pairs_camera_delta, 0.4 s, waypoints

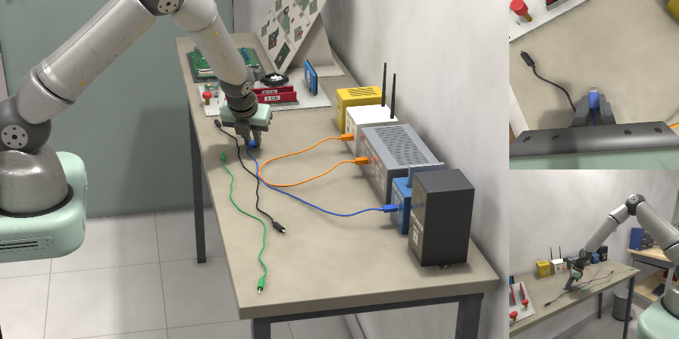R -4 -71 2041, 16 56 81, 95 13 -27, 16. Base. Camera 893, -2 -89 -46

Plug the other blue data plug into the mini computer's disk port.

position x=+9 y=-39 z=-32 rotation rx=+0.2 ry=+7.0 rz=+3.6 grip=-16
